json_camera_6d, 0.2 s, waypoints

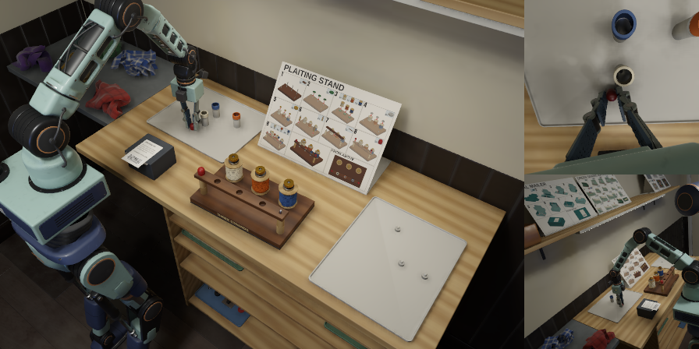R -252 -186 1710, 0 71 71, 91 29 -30, 21. Base. Camera 1103, -1 -71 -71
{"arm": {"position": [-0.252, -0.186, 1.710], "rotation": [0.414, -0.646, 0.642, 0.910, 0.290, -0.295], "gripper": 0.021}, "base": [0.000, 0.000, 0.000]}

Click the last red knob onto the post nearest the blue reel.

{"arm": {"position": [-0.253, -0.228, 1.668], "rotation": [0.414, -0.646, 0.641, 0.910, 0.283, -0.301], "gripper": 0.013}, "base": [0.000, 0.000, 0.000]}
